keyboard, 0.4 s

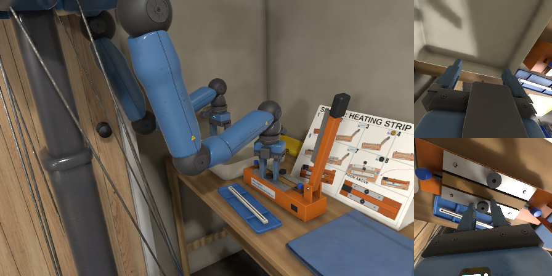R 179 477 908, 0 100 0, 85 0 -52, 34. L 25 434 1171, 0 100 0, 53 0 -85, 94. Base. Camera 1347, -3 34 94, 100 8 0

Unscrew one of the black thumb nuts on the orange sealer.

R> x19
